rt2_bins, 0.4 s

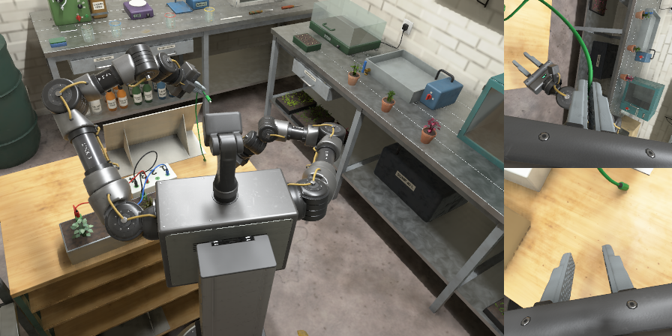R 545 -92 114, 32 48 -82, 84 -55 0, 36. L 554 3 487, 38 -64 -67, 14 -67 73, 4. Base. Camera -623 134 1257, 69 -20 -69, -21 -97 7

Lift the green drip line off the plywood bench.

0 128 128 128 128 128 128 173 129 130 127 128 128 128 255 128 128 128
